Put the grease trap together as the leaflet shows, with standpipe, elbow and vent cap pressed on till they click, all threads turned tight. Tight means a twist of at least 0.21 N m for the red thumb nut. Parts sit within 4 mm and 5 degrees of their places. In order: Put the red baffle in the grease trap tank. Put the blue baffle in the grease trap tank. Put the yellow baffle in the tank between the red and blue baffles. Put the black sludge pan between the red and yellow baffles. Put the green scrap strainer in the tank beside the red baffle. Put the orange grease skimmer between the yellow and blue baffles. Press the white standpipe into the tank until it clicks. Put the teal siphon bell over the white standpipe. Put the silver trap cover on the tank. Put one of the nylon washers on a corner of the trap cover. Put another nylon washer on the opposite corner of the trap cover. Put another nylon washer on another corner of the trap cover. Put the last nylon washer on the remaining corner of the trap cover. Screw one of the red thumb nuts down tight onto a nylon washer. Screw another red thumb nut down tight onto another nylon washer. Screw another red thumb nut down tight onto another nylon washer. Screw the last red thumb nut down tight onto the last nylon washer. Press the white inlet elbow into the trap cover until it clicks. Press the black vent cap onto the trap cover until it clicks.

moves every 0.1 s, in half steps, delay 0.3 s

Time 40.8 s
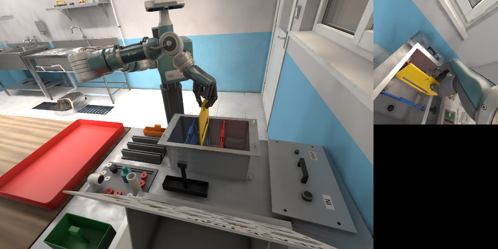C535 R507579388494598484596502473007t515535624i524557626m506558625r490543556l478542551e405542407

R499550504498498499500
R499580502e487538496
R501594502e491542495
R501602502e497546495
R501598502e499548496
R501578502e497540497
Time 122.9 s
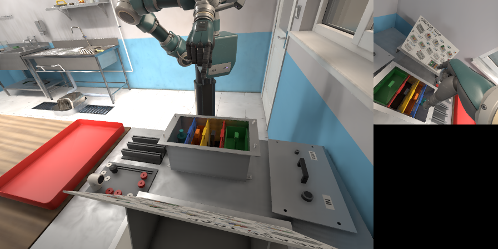C535 R507548386500600496475496403072t515488623i515605624m506544575r490540566l479539560e442502455

R432474492494502486500e450528538
R427476492494502486500e448534540
R425478494492502483500e447542541
R423482493491500481500e445550541
R425488494491498479500e444560538
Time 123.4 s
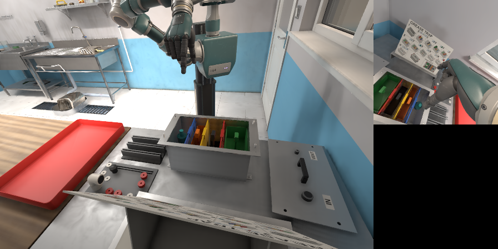C535 R493542383509599491472494404072t515488623i515605624m506544575r490540566l479539560e432506464

R427494494490496476500e447568533
R432500492490494476500e451576528
R441504490488490476500e455584519
R452512485485488477500e460590510
R465520482485486477500e467594499
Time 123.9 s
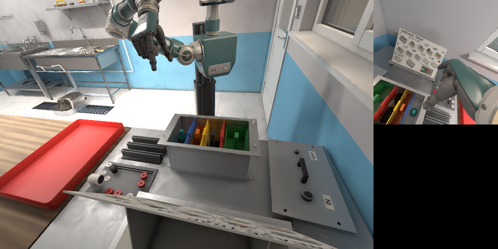C535 R474538381528595485471493404072t515488623i515605624m506544575r490540566l479539560e418519474

R480530476485482477500e475600487
R496540468487480480500
R513552460490478485500e494604453
R536564452492474492500e511602437
R564574447492468498500e524594421
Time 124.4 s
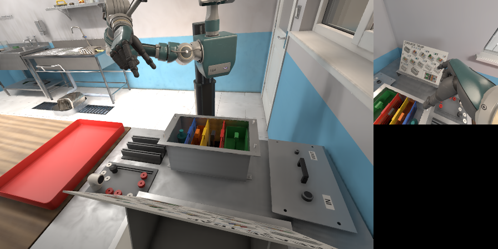C535 R464542376550584479481487403072t515488623i515605624m506544575r490540566l479539560e409541476

R592580446495466505500e538578413
R615576451495464511500e550562408
R633570462493460517500e561548405
R645562471492458523500e572534404
R654548482489458526500e577518409
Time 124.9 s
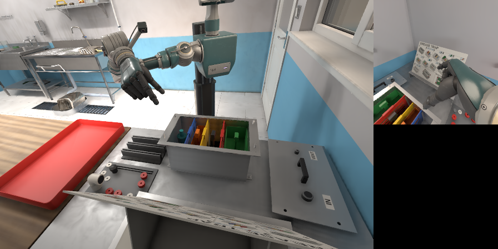C535 R476559363560579488506481402072t515488623i515605624m506544575r490540566l479539560e413566458

R658536492484456529500e582506415
R655524501481456530500e584492421
R649516508479458532500e586480428
R641508516478460533500e588470435
R629504521476462533500e586466445
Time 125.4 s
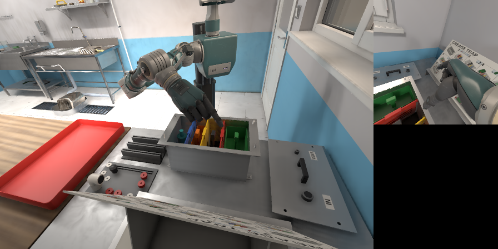C535 R513575356544590501546478414072t515488623i515605624m506544575r490540566l479539560e432574433

R616500522474466532500e581458454
R603498524474468532500e574456464
R589494524475472530500e573458470
R577494523476474527500
R565494520479478523500e556464484
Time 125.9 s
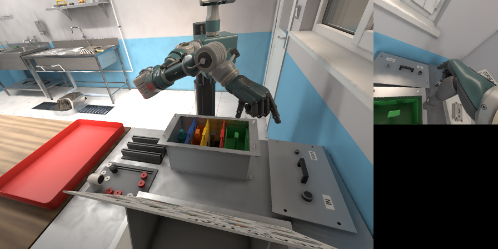C535 R547578359516598493579483441072t515488623i515605624m506544575r490540566l479539560e455566417

R553494517482482522500e546460490
R543492516485486519500e537468494
R534496513488488515500e530480496
R523496508491492510500
R513496506494496507500
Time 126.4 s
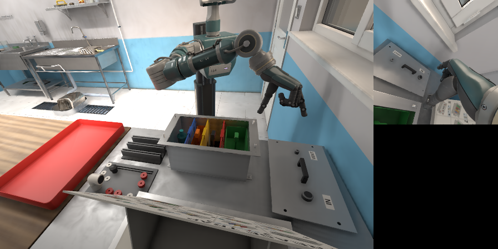C535 R565576363496597475593494463072t515488623i515605624m506544575r490540566l479539560e471555412

hold
R503500505
hold
hold
hold
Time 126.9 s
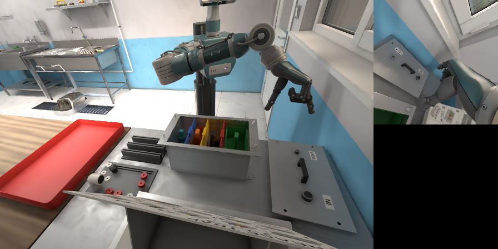C535 R570575365489594468595500469072t515488623i515605624m506544575r490540566l479539560e476551411

hold
R518514497t500503501i500495502
R536534491t500508502i500488502
R554556484t500513501i500484501
R564570480t500512500i500487500
R565582481t500510499i500490499
R561588483498498499500t499510500i499489500e554540498
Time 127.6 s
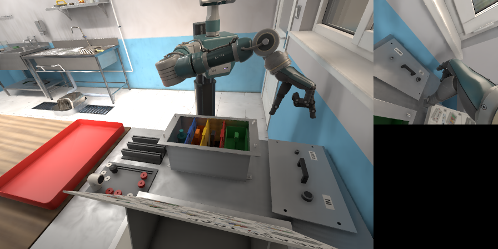C535 R574580363489594468595500469063t515493625i515597626m506544575r490540566l479539560e479553411

R550592485t500513500i500487500e548540501
R541596486t500513500i500487500e545544502
R533602493t500511500i500489500e538550504
R524600496t500509500i500495500
R515584500t500508500i500496500
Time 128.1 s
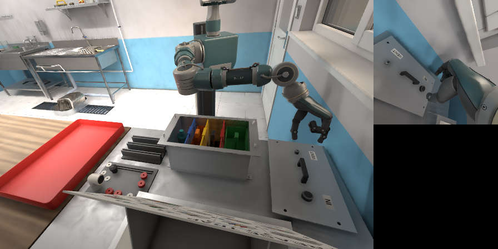C535 R589602358489594468595500470034t515511624i515577625m506544575r490540566l479539560e493562410

R506566500t500501499i500495499m500500499r500500499l500500499
R504546501t500499500i500498500m500501500r499500500l500501500
R501534502t500499500m500501500r499500500l500501500
R501518504t500506500i500497500m500500499r500500499l500500499
Rt500502500i499500500m500499500r501500500l500499500
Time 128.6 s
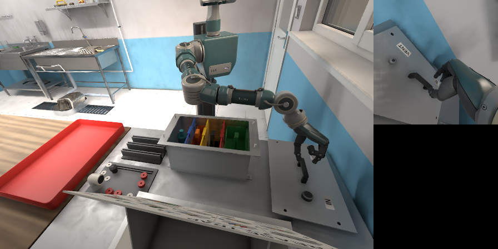C535 R594624356490594467595500470018t515522624i515568625m506543574r490540566l479539559e499574411

Rt500502500i500498500
Rt500501500i500502500m500500501r500500501l500500501
R501500502t500501500
R501512502
R503526503t500502500i500498500
R501532504t500504500i500496500
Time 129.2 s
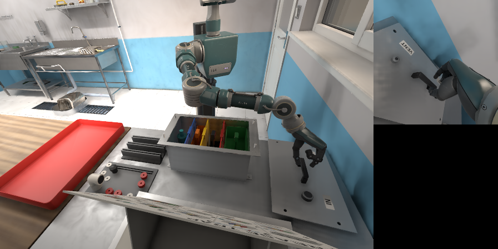C535 R594628357490594467595500470016t515525624i515567625m506543574r490540566l478539560e500576412

R501528504t500504500
R499516502t500504500i500496500
R501504502t500504500i500496500
Ri500496500
Rt499504500i500496500
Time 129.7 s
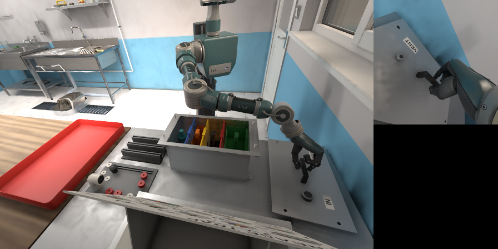C535 R594634357490594467595500470011t515529624i515565625m506543574r490540566l478539560e500579413

Rt499504500i500495500
Rt500504500i500497500
Rt500502500i500501500
Rt501510497i502489496m500500499r500500498l501500499
Rt502521492i504477491m500500497r500500497l501500497
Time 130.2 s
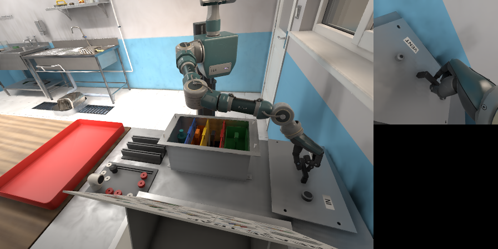C535 R594634357490594467595500470004t515533624i515560626m506543574r490540566l478539560e500580413

Rt504529486i506469485
R502486507i506471486m500500497r500500497l501500497
R503462513500494500500t504529487i506471486m500500497r500500497l501500497
R505430526500488500500t503529487m500500497e488464490
R508398539498480499500m500500497r500500497l500500498e482450489
R508382552498474499500i506471485m500500497r500500497l500500498e480448490
R505380555500472500500e481452493
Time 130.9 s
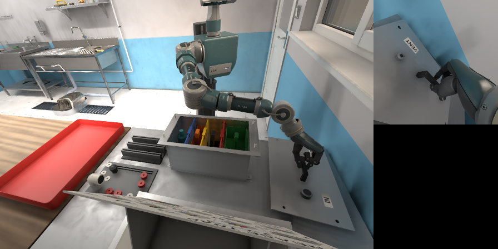C535 R594633358490594468596500471000t516535624i516558625m506544571r490540562l479539556e500579412

R499386558500470500500m500500497r500501498l500501498e479454494
R488394559500468500500e472460496
R474400563500466500500m500500497r500501498e461462498
R459406567500466500500e452468499
R445418572500464500500m500501498r499501499l500501499e442480501
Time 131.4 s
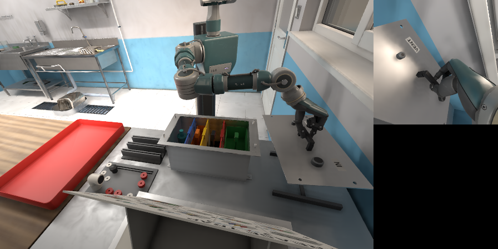C535 R595604371499594465600500496001t516535624i516558625m507544566r490540558l479540553e493567410

R433428571500462500500
R423446562500460500500
R414460549500460500500t501529486r500502499l500501499
R406476534501460502500e422510518
R401492520501460502500e426514521
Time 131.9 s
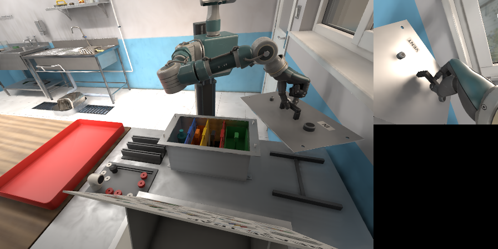C535 R582584388510594466596500528001t516535624i516558625m507545563r490541557l478541551e479560410

R396506507500462500500e427524525
R391518495500462500500e430530528
R389524488501460502500e438526529
R388528486501460502500e446522529
R392526485499460502500e453516527
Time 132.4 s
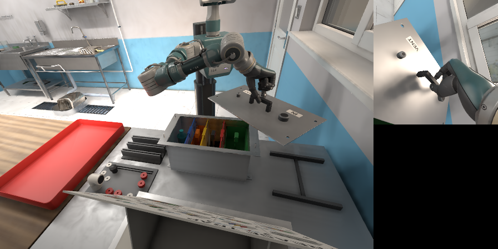C535 R557582393521594472580500560001t516536624i516558625m507545563r490543556l478542551e460563415

R395522483499460502500
R402514486499460502500
R410504488502460501500
R422496489501462502500
R436488491499466502500
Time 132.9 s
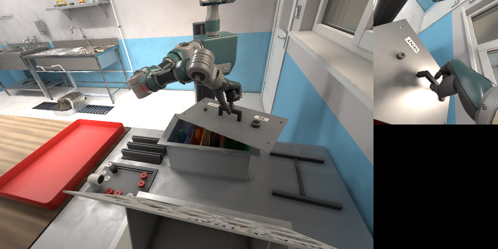C535 R529588389529594481554500584001t516536624i516558625m507545563r490543556l478542551e446568422

R454490494499474502500
R473500499499482502500
R487506501501490502500e502498499
Re500494500
hold
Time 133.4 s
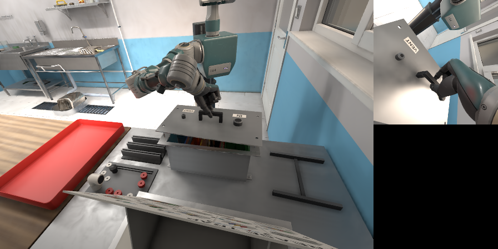C535 R513588387534594490528500596001t515536624i516558625m507545563r490543556l478542551e443568424

hold
hold
R503504505
R504510507
R504508507
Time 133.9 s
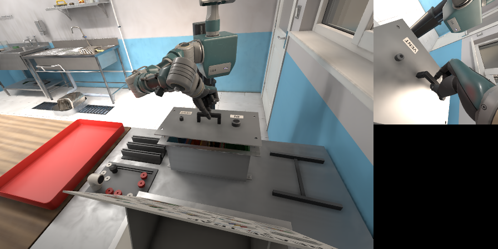C535 R511589387533594492524499597001t515536624i516558625m507545563r490543556l478542551e444568424

hold
hold
hold
hold
R501492502498498499500
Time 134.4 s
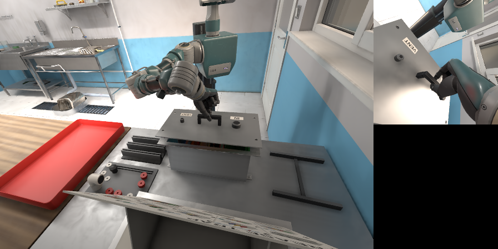C535 R512592387533594492524499597001t515536624i516558625m507545563r490543556l478542551e443569424

hold
R501492502500498500500
hold
hold
hold
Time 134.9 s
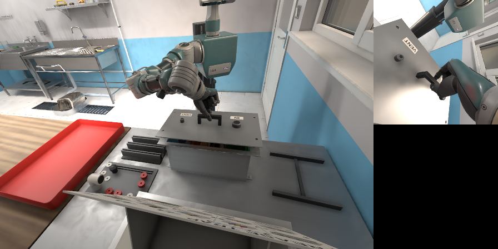C535 R512592387533594492523500597001t515536624i516558625m507545563r490543556l478542551e443569424

hold
hold
R500494506
hold
hold
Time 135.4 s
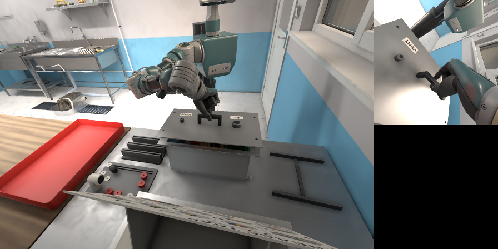C535 R512592387533594493523499597001t515536624i516558625m507545563r490543556l478542551e444569424

hold
hold
R501496502
R501498502
R501502502
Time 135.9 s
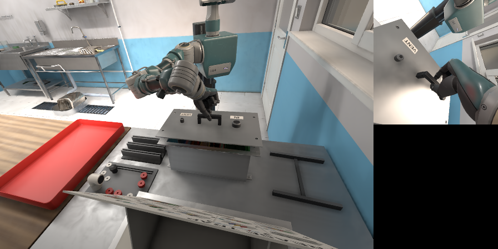C535 R512592387533594493523499597001t515536624i516558625m507545563r490543556l478542551e443569424

R499504504
R499506504
R501506504
R501506502
R501506502
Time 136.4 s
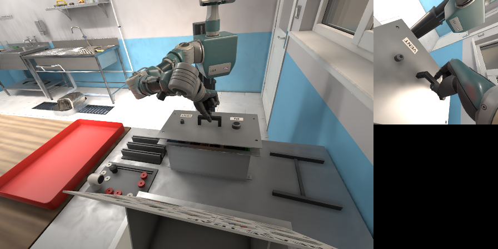C535 R512593387533594493523499597001t515536624i516558625m507545563r490543556l478542551e443569424

R501506502
R501506504
R501506504
R499506504
R499506504
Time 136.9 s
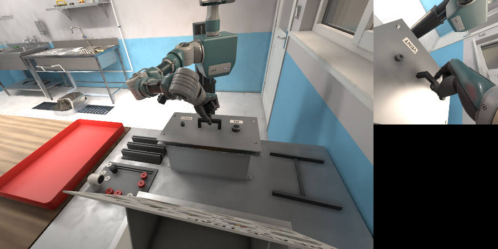C535 R512597387533594493523499597001t515536624i516558625m507545563r490543556l478542551e443571424

R501504502
hold
R501494504
hold
hold
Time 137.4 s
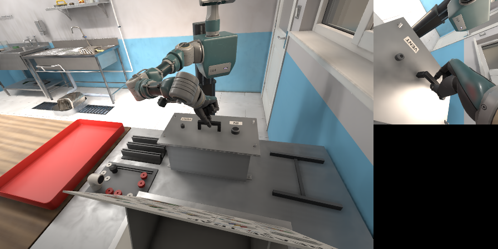C535 R512599387533594493523499597001t515535624i516558625m507545563r490543556l478542551e443572425

hold
R501494502
hold
R501500502t502524491i505476489
Rt501509497i502490497
R501500502t500499500i500501500
Rt500499500
R501498502t500499500i500502500
Rt500498500i500502500
Rt500496500i499505500m500500501r500500501l500500501
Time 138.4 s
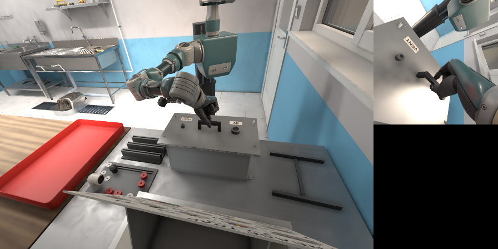C535 R512599387534594493523499597003t515534624i516559626m507545563r490543556l478542551e443572425

Rt500490500i499510500m500498504r500498504l500498504
Rt500488500i499513500m500499504r500499503l501497504
Rm500499507r500498506l500499504
Rr500499505l500500502
Rm500500506r500500504l500500502
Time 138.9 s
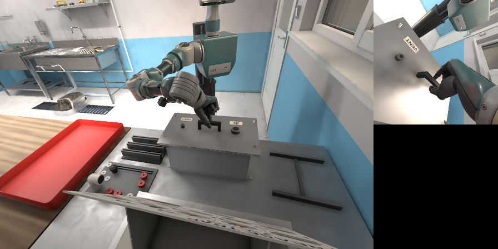C535 R512599387533594493523499597014t515527624i515567626m507544565r490542558l478541553e443572425

R501496502r500500502
R501480502r500500502l501500502
R501464502t500504500i500496500r500499502l501499503
R497456503498506499500t500505500i500494500
R489460503499514498500i500494500r500500501
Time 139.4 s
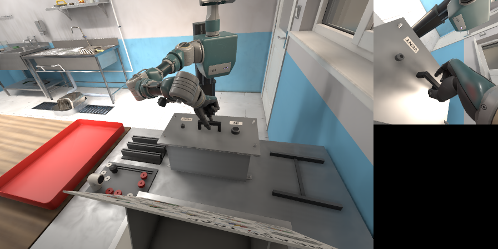C535 R512599387533594493523499597025t515519624i515575626m507543573r490541564l478540556e443572425

R465464501497526495500t500504500i500494500l500500501
R442472499495534495500t500503500i500494500
R422482497493538494500t500504500i500493500
R410494496493538496500t500504500i501493500
R402506496493538496500t500504500i501493500e427486577
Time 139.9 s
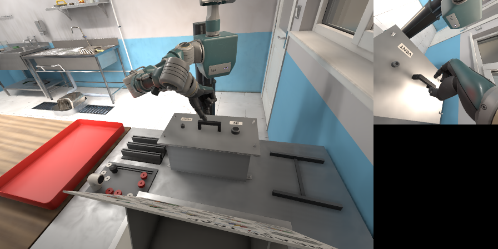C535 R507589386534593487535500594016t515525624i515568626m507544574r490540566l479539559e440569427

R396512494493540496500t500504500i501494500e432482581
R392518493493540496500t500504500e437480586
R390520493491538495500t500504500
R390522493490538497500t500504500
R390522493492538498500t500504500
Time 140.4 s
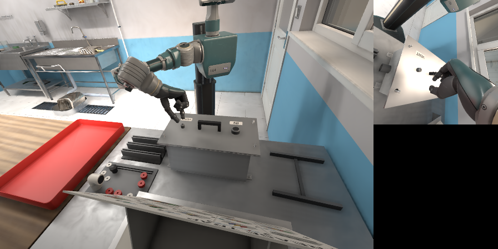C535 R482589384530590470566503575006t515530624i516558626m507544574r490540566l479539560e421566445

R390524493493538496500t500502500i500497499
R388524492491540495500t500508497i501490496m500500499r500500498l500501498
R388524492490540497500t500502500i500500499m499500501r499500500l501500500
R390522493492538498500i500503501r500500501
R392524493492538498500i499505502m500500501r500500501l500500501
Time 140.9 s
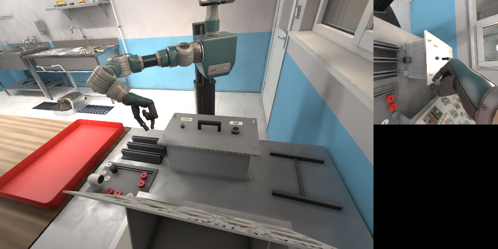C535 R452596381521587455587504549000t515535624i516555625m507544574r490540566l479539560e410560465

R392526491492538498500
R396530492490540497500
R403534492490540497500
R412542495492540498500
R421550495492540498500
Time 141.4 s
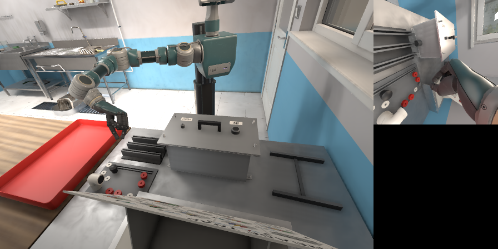C535 R423602377505583444599504515000t515537624i516556626m506544574r490540566l479539560e407554477

R433558496490540499500
R443566497490540499500
R455576498492538500500e498520501
R468582497493538502500e498528501
R482578499493532502500e497530497
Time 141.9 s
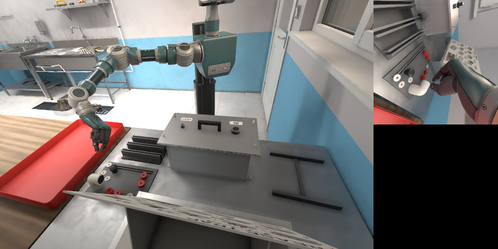C535 R401616375486578439598501479000t515537624i516556626m506544574r490540566l478539560e406553481

R493570502495526503500
R502552501496516501500
R506538502
R504518501
hold
